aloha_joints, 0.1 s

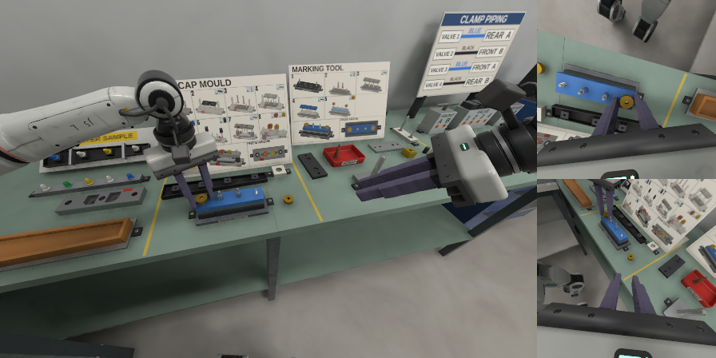R joints 79 80 -63 127 -69 64 -18, 409 -188 157, 29 60 -74, 90 -44 0, 25. L joints 89 43 -80 105 -88 99 -81, 448 189 65, 0 0 -100, -61 79 0, 37. Torso joints 334. Base. Head 2 44. Camera 152 3 427, 72 3 -70, 4 -100 0
[1.553, 0.754, -1.404, 1.828, -1.544, 1.727, -1.413, 0.29, 1.381, 1.397, -1.103, 2.214, -1.211, 1.111, -0.317, 0.20, 0.334, 0.000, 0.000, 0.000, 0.035, 0.769]

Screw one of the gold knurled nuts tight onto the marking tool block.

[1.551, 0.753, -1.401, 1.827, -1.543, 1.730, -0.944, 0.29, 1.382, 1.396, -1.102, 2.213, -1.211, 1.112, -0.317, 0.20, 0.334, 0.000, 0.000, 0.000, 0.034, 0.769]
